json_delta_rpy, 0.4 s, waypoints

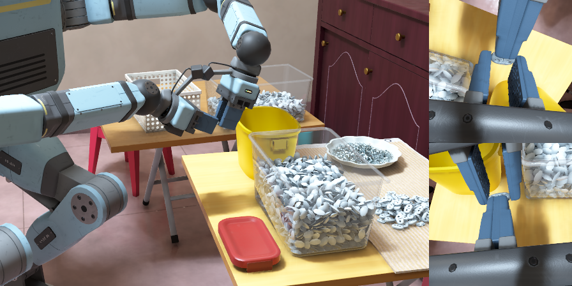R 615 129 183, 51 72 -47, 82 -57 0, 0. L 637 160 185, -21 -31 -93, -82 57 0, 23. Camera 1321 -969 671, -49 78 -38, 84 54 1

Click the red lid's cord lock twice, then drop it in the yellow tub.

{"right": {"position": {"x": 3.6, "y": 4.4, "z": -4.8}, "rotation": {"roll": 0.0, "pitch": 0.0, "yaw": -0.1}}, "left": {"position": {"x": -0.5, "y": -0.7, "z": 0.6}, "rotation": {"roll": -0.1, "pitch": 0.1, "yaw": 0.0}, "grip": 0.13}}
